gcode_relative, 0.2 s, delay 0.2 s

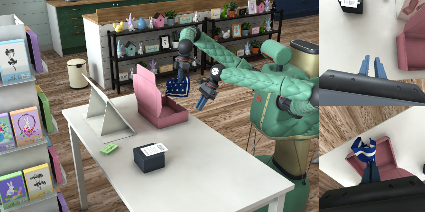R 721 -22 225, 18 0 -98, 0 100 0, 2. L 717 268 179, 50 0 -87, 0 -100 0, 16. Base. Camera 1367 1780 954, -25 -87 -42, -96 29 -2

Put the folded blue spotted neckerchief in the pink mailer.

T1 G91 G1 X-0.3 Y0.2 Z0.2 A0.0 B0.0 C0.0 S0.0
T2 G91 G1 X-0.3 Y0.2 Z0.1
M100 (base) 1.7 -35.0 -0.5
